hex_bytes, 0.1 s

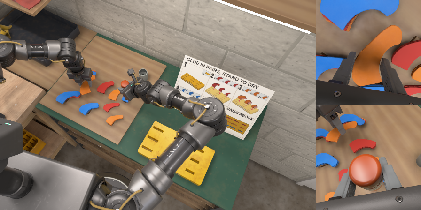R -155 957 572, -56 64 52, 67 0 74, 39. L -375 1046 640, 0 100 0, 100 0 -10, 45. Base. Camera 1116, 1 90 44, 100 -1 0

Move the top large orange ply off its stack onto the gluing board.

800800800800800800BCB7FE807892800800800A5F800800800
